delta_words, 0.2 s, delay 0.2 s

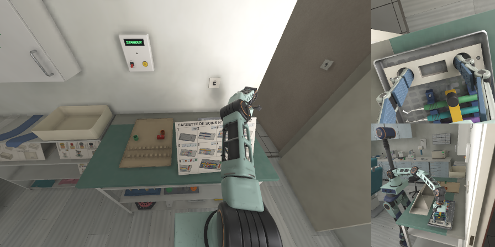R 423 658 674, 13 99 1, 4 0 -100, 85. Base. Camera 681, 0 69 73, 100 0 0

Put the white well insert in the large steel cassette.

R tipaway 0 open 10 B500500500
